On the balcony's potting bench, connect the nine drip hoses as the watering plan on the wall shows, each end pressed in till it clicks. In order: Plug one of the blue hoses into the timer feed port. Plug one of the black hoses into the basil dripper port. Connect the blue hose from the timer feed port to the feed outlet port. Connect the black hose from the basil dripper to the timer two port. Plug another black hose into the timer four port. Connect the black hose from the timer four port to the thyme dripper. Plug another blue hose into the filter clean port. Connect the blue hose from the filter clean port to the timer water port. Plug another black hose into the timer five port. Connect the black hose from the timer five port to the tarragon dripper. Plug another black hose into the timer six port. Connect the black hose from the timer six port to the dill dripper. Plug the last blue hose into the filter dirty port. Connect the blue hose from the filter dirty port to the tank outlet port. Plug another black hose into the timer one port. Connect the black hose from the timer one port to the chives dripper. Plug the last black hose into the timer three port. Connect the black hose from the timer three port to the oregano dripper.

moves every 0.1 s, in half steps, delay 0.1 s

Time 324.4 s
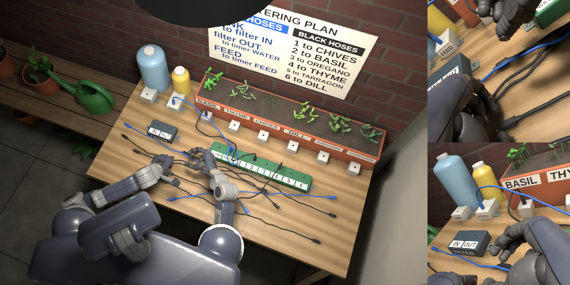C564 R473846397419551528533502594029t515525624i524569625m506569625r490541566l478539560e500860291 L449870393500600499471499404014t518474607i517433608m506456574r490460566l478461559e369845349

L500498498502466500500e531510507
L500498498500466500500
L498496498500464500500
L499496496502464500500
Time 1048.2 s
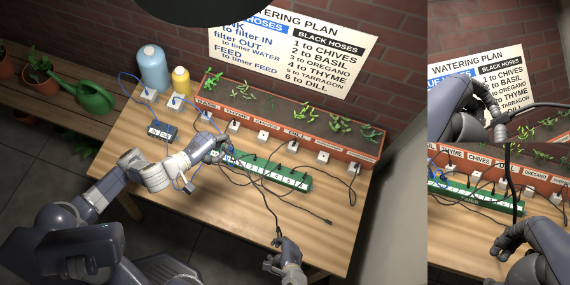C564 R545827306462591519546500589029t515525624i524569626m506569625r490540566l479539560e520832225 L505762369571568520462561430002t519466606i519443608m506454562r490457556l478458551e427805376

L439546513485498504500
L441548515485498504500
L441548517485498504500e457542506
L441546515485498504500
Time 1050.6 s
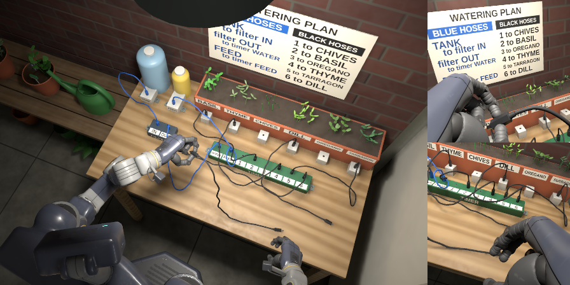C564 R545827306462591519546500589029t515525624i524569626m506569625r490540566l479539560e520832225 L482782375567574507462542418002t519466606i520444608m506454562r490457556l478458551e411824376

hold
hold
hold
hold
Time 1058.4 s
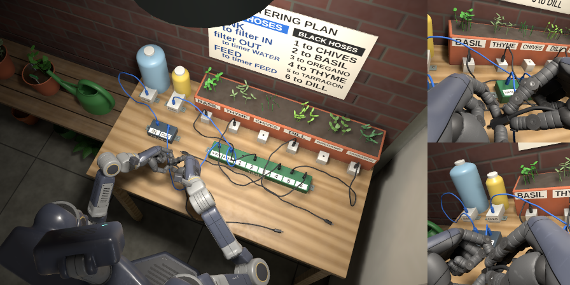C564 R459828384429563532539497592000t516536625i524551626m506551626r490540566l479539559e527836289 L456835386571564471462500407002t518466606i520444607m506454562r490457556l478458551e383860330

Rt500507498r500500497
Rt500507498r500500497l501501498
Rt500508498i499495499l501501498
Rr500501498l501501498 Lt502495498i500505497
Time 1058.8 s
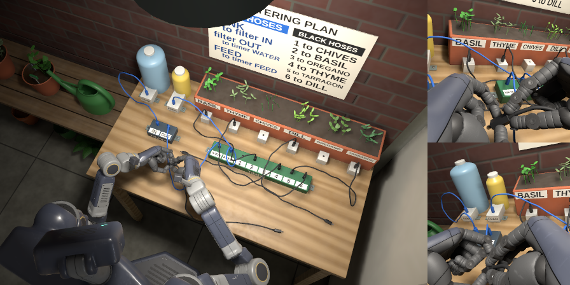C564 R459828384429563532538497592000t515537625i524552626m506551626r490540562l479540556e527836289 L456835386571564471462500407002t518466606i520444607m506454562r490457556l478458551e383860330

Rr500501498l500501498 Lt501498499i500502499
Rm500495498 Lt500501500i500499500
Rr500501499 Lt500502500i500498500
Lt500504501i500497500
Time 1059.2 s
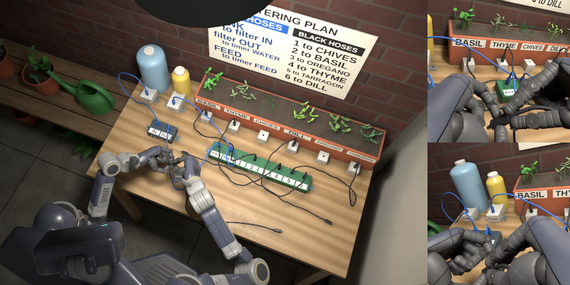C564 R459828384429563532538497592000t515537625i524551626m506551626r490541560l479541554e527836289 L456835386571564471462500407003t518467607i520443607m506454562r490457556l478458551e383860330

Rt500507498 L500500498t500505501i500496500
Rl500499501 Lt499512499i499487500m500501505r500502503l500501501
Rr500500501 Lt498515500i498485500m500501506r500503504l501502505
Lt498509500i497488500m500500506r500502506l500501504
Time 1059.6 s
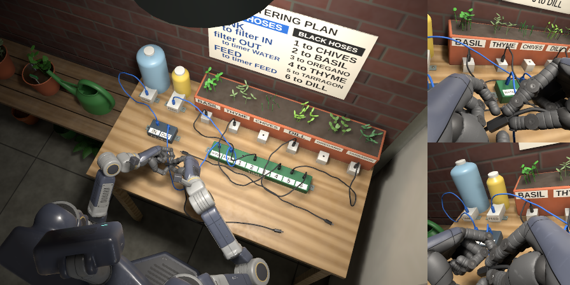C564 R459828384429563531538497592000t515537625i524551626m506549625r490541559l479540554e527836289 L456835386571564471462500407017t517476607i519434607m506455565r490458558l478459552e383860330

Lt499503500m500500506l500501503
Lt500499499m500501505l500500502
Lm500501504r500500502
L498498500r500500502l500500502
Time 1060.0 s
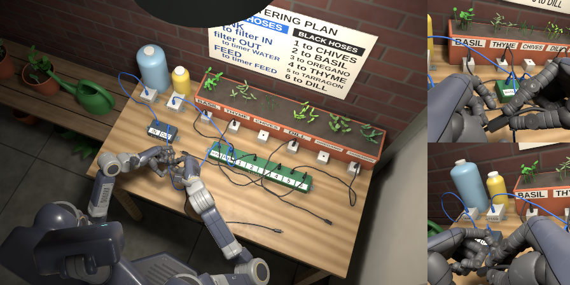C564 R459828384429563531538497592000t515537625i524551626m506549625r490541560l478540554e527836289 L456835386571564471462500407027t516482607i516425607m506456572r490460562l478460556e383860330

R498496498 L487494504m500500502r500500502
L474488508r500500502l500500502
R502494500 L471482508504498503500r500500502
R508494501498502498500 L473482506507498505500l501500501
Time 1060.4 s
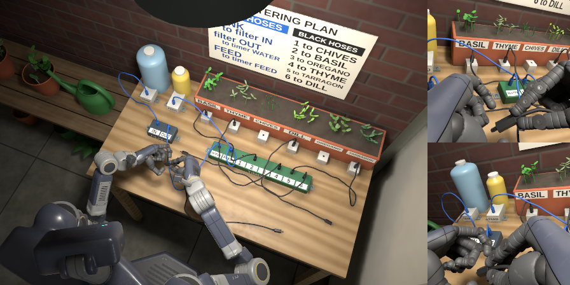C564 R459827384429563531538497592000t515537625i524551626m506549625r490541560l478540554e527836289 L453833387571565472463500407026t516482606i516425607m506456574r490460565l478460558e383860331

R529492508493506491500 L493488495513498506500
R550490516488508484500e531452523 L517494484517498509500
R568488520483510477500 L527498480517496511500
R581486525482512475500 L530500478517496511500
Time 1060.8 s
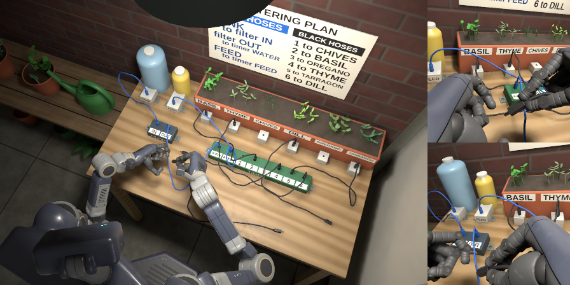C564 R468826387436571530543499590000t515537625i524551626m506549625r490541560l478540554e531830292 L453831386567571480464507407026t516482606i516425607m506456575r490460566l479460559e383859332

R587486529480514473500 L530500478517496511500
R588488532480514473500e521428532 L528500478519496511500
R588488532480514473500e516432531 L528500478519496511500
R590492532480514473500e510438530 L528500478517496511500
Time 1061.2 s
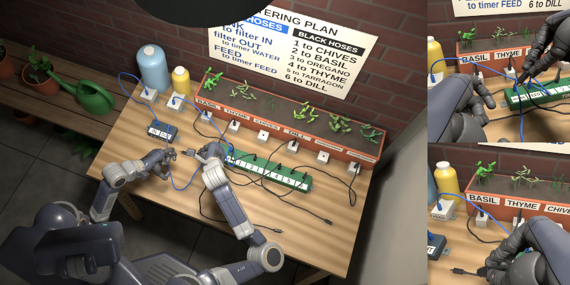C564 R490824395458588523553504585000t515537625i524551626m506549625r490541560l478540554e537811301 L460832382560580493466518408026t516482606i516425607m506456575r490460566l479460559e384859331

R592496536482512475500e503442531 L528500478517496511500
R592498536482512475500 L528502478517498511500
R590504536482512475500 L527504480517498511500
R586512535483512477500 L527506480517496511500
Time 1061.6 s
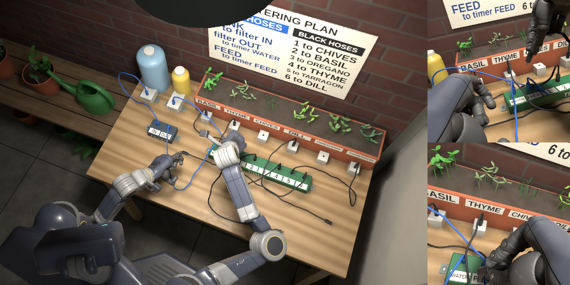C564 R509824402475596513561505579000t515537625i524551626m506549625r490541560l478540554e538802306 L466833379554584504467525409026t516482606i516425607m506456575r490460566l479460559e386859333

R574528530487510480500 L528510478519496511500
R561544524489510482500e484492524 L528516478519496509500
R534562513494506489500e490508511 L528526478517496509500
R510572503 L527534480517496511500
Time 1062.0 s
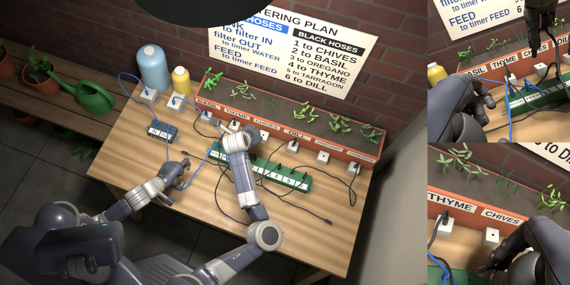C564 R525832409489599504567504574000t515537625i524551626m506549625r490541560l478540554e534797312 L472836375547587517467535412026t516482606i516425607m506456575r490460566l479460559e387859333

R498570498 L523538481515498508500
R498560498 L519540485511498508500
R498550498 L512534488507498505500
R498542498 L507522491506500503500
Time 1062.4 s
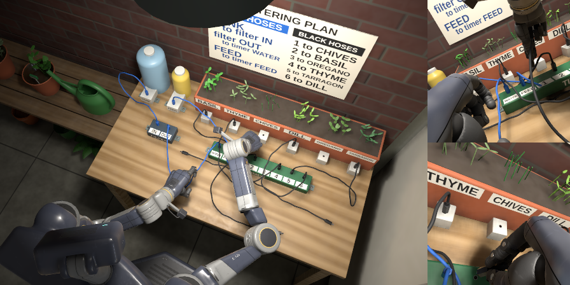C564 R526847409490599504567503574000t515537625i524551626m506549625r490541560l478540554e533804311 L477844372540588526466541415026t516482606i516425607m506456575r490460566l479460559e386860328

R496524497 L503512494
hold
hold
hold
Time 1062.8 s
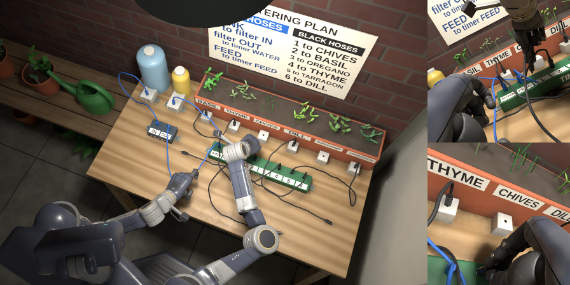C564 R526851409490599505567503574000t515537625i524551626m506549625r490541560l478540554e533808310 L478847371540588528466542416026t516482606i516425607m506456575r490460566l479460559e385860326

hold
L498498500
L498498502
hold
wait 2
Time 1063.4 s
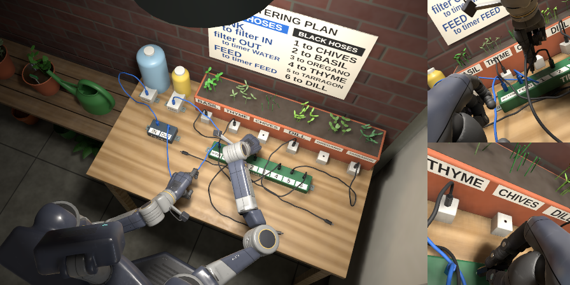C564 R526851409490599505567503574000t515537625i524551626m506549625r490541560l478540554e533808310 L478847371540588528466542416026t516482606i516425607m506456575r490460566l479460559e385860326

R500498498499500496500
R500500498500500490500
R500502500500500488500
R500504500498500490500
R500502498498500490500e497490508
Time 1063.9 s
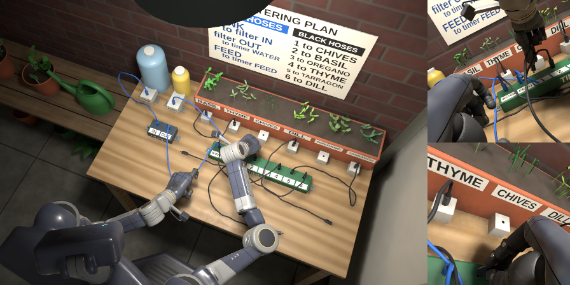C564 R526852409497600504567499574000t515537625i524551626m506549625r490541560l478540554e532807311 L478847371540588528466542416026t516482606i516425607m506456575r490460566l479460559e385860326

R500502498498500488500
R500502498498500488500
R500504498500500490500
hold
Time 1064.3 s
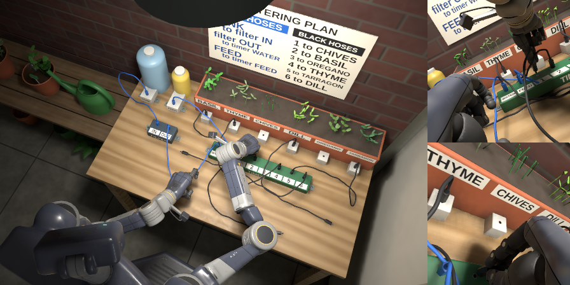C564 R527852409505600502567495574000t515537625i524551626m506549625r490541560l478540554e532806312 L478847371540588528466542416026t516482606i516425607m506456575r490460566l479460559e385860326

hold
hold
R496498497
R494498497
hold
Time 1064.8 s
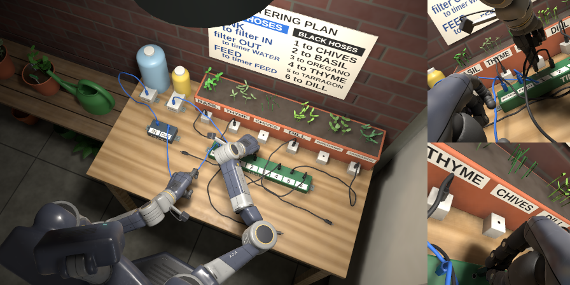C564 R527853409507600503567493574000t515537625i524551626m506549625r490541560l478540554e532806312 L478847371540588528466542416026t516482606i516425607m506456575r490460566l479460559e385860326

hold
hold
R498500500
R498504500
R496508497
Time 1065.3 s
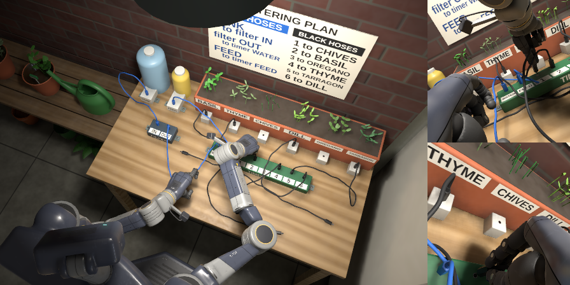C564 R527853409507600503567493574000t515537625i524551626m506549625r490541560l478540554e531806312 L478847371540588528466542416026t516482606i516425607m506456575r490460566l479460559e385860326

R496508497
R498504498
hold
R498504500498500500500
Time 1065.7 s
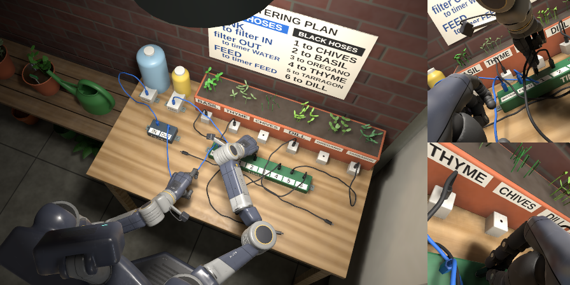C564 R526854408507600503567493574000t515537625i524551626m506549625r490541560l478540554e531807312 L478847371540588528466542416026t516482606i516425607m506456575r490460566l479460559e385860326

L498500500
R498502498
hold
R498504500
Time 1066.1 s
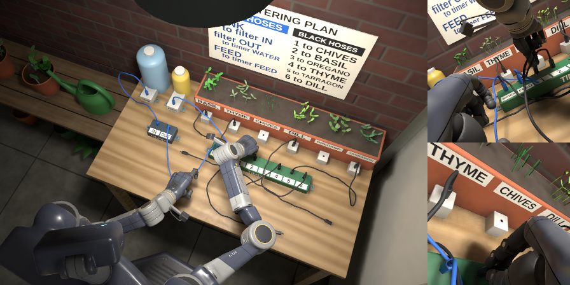C564 R526854408507600502567494574000t515537625i524550626m506549625r490541560l478540554e531807312 L478847371540588528466542416026t516482606i516425607m506456575r490460566l479460559e385860326

R496504499
R494506499
R494508499
R496508499
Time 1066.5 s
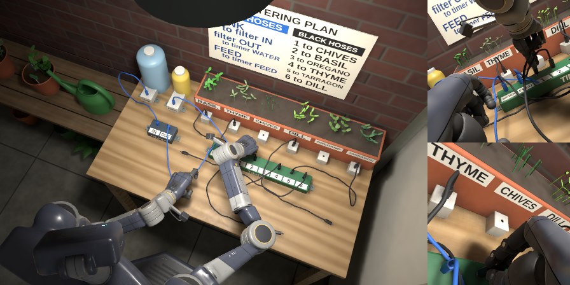C564 R526855409507600502567494574000t515537625i524551626m506549625r490541560l478540554e531807313 L478847371540588528466542416026t516482606i516425607m506456575r490460566l479460559e385860326

hold
hold
R496514497
R497520495
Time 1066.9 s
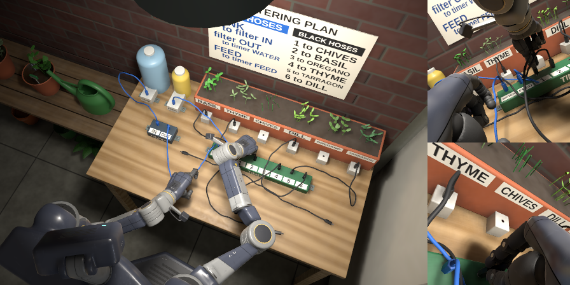C564 R526855409507600502567493574000t515537625i524551626m506549625r490541560l478540554e531807313 L478847371540588528466542416026t516482606i516425607m506456575r490460566l479460559e385860326

hold
hold
L500500500500498500500
hold
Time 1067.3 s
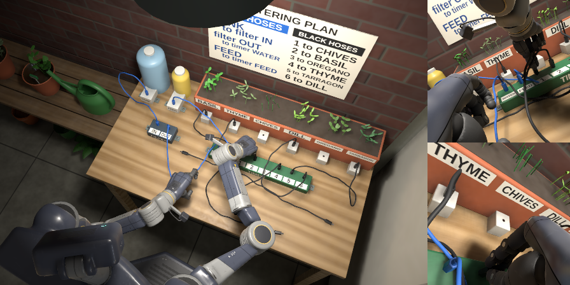C564 R526855409507600503567493574000t515537625i524550626m506549625r490541560l478540554e530807313 L477847371539587528466542416026t516482606i516425607m506456575r490460566l479460559e385860326

hold
hold
hold
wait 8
R499526496t501508498
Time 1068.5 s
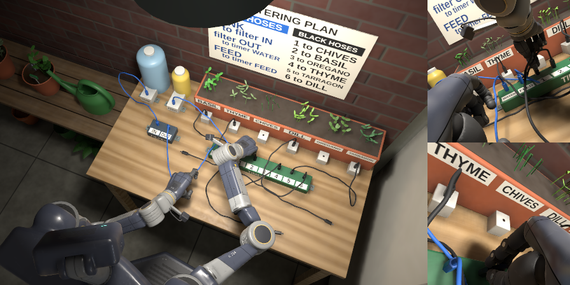C564 R526856409507600503567493574000t515537625i524551626m506549625r490541560l478540554e530808313 L477847371539587528466542416026t516482606i516425607m506456575r490460566l479460559e385860326

R499538494t501509497i498495498m500496498r499500499
R499534494t501510497r499501498l500501499
Rl500501498
Rr500501498
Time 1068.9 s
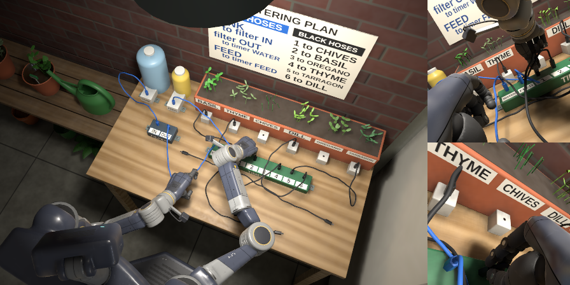C564 R526857408508600504567492574000t515538624i524551626m507550625r490542559l478541553e530809312 L477847371539587528466542416026t516482606i516425607m506456575r490460566l479460559e385860326

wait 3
R498518498t501508498
R498506498i499495498m499496499e502494502
R498496500t501507498r500500501
R498490498m499497498l501500501
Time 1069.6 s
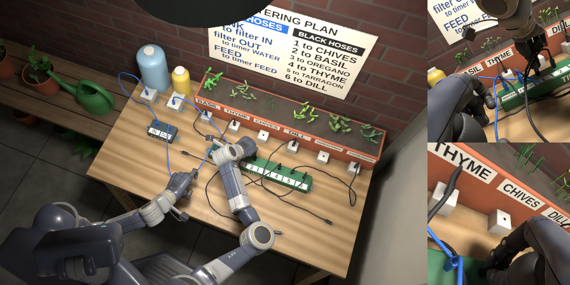C564 R526857408507600502567493574000t515537625i524551626m507549626r490542558l478541553e531808312 L477847371539587528466542416026t516482606i516425607m506456575r490460566l479460559e385860326

R498490498r500499501
Rt501507498r500499501
Rm500498499l500499501
Rr500500501
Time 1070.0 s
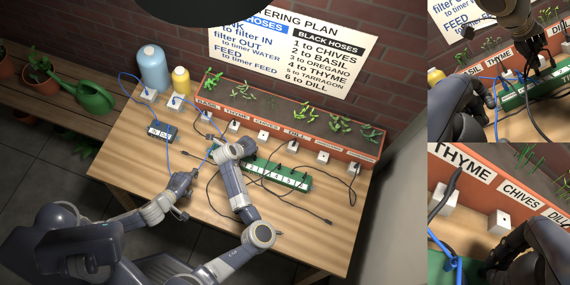C564 R526856409507600502567494574000t514537625i525550625m506548624r490542559l479541553e531807313 L478847372539588528466542416026t516482606i516425607m506456575r490460566l479460559e385860327

hold
Rm500499500 Lt500497500i500504500
Rt501502499i500502500m501504500r500500502l501500502 Lt500496500i500505500
R498498500t501495500i500510501m501513501r500498503l500500503
Rt500490500i501515501m500518501r500498504l500500503 Lt501497500
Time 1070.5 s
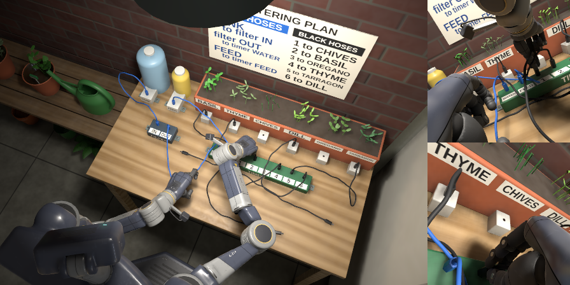C564 R526856409507600502567494574000t515537624i524550625m506550625r490541561l479540555e531807313 L477847371539587528466542416022t516479606i517429607m506456575r490460566l479460559e385860326

Rt500489500i500515500r500498503l500500503
R498500498t500493500i499509500m500508500r500500502 Lt500502500
R498496498r500500502 L498494500t500500499i501503500m500500498r500500498l500500499
R497474495r500501501 L498470498t500499500i500500501m499500500r500501500l500501500
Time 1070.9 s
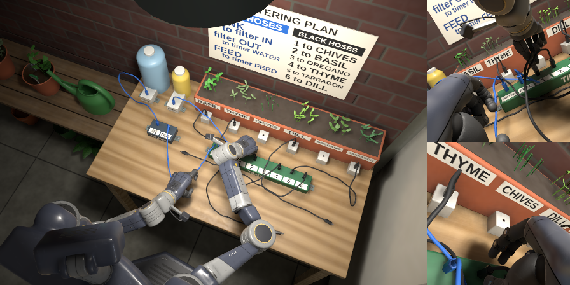C564 R526855409507600502567494574024t515527624i524566626m506566626r490539564l478540558e531807313 L478847371539588528466542416019t517477606i517430607m506456575r490460566l479460559e385860326

R495450493r500501501l500499501 L498444498t500498500i500502500m500500499r500500499e531486559
R493432483 L498438500i499498500m500500501r500500501e538482567
R488426470502500502500 L498446500i500499500e538482556
R483432455506498511500l501500500 L501468496
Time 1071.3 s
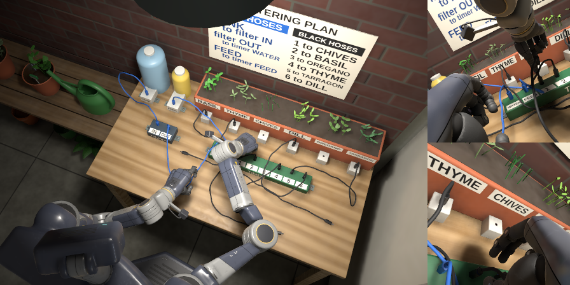C564 R525844406507600502567494574025t515527624i524567626m507567625r490540566l478539560e534802311 L477836372539587528466542416018t517476606i517431608m506456574r490460566l479461559e393857339

R480442446511498520500 L498488498
R480458444514498524500e533514440 L498498498
R482472447518496527500e528524437
R483478451518496527500e522534435
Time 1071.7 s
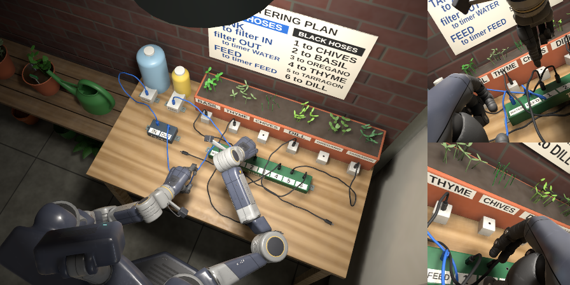C564 R521833397494599510567496575025t515527624i524567626m507567625r490540566l479539560e540803302 L477833371539587528466542416018t517476606i517430608m506456574r490460566l479461559e394856341

R485478453516496527500e516536436
R486482461515498522500
R488486470510498516500
R492492485505498509500
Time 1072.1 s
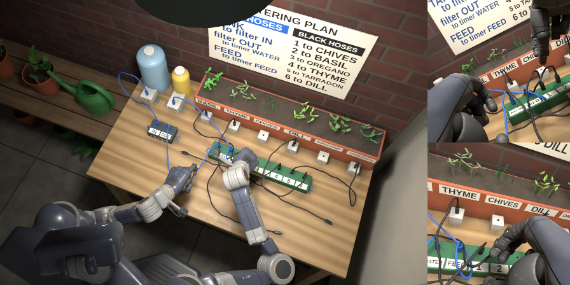C564 R517829387475594522565499576025t515527624i524567626m507567625r490540566l479539560e543810288 L478833371539588528466542416018t517476606i517430608m506456574r490460566l479461559e394856341

hold
hold
hold
R498498498
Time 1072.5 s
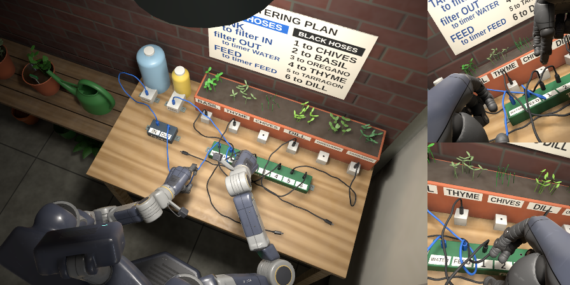C564 R516828385471593524564500576025t515527624i524567626m507567625r490540566l479539560e543812286 L478833372539588528466542416018t517476606i517430608m506456574r490460566l479461559e394856341

hold
hold
R498500498 L498500498
hold
L498498498
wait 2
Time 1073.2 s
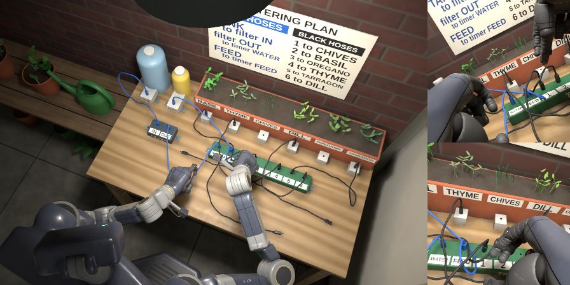C564 R517828385471593524564500576025t515527624i524567626m507567625r490540566l479539560e544812286 L478833371539588528466542416018t517476606i517430608m506456574r490460566l479461559e394856341

Rt500499500i500502500m500499500
Rt500491502i499512502m499491494
Rt499477502i496525502m498481478
Rt500468499i494532498m499480462
Rt500471497i494526496m502486462
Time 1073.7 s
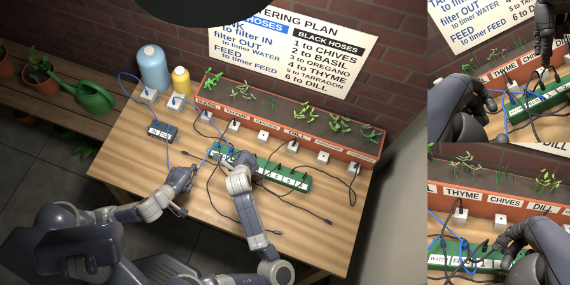C564 R517828385471593524564500576042t515512627i521586628m504551610r490540566l479539560e544812286 L478833371539588528466542416018t517476606i517430608m506456574r490460566l479461559e394856341

Ri495515496m501495475
Rt500492498m500498490
Rm500500495
Rm500501496
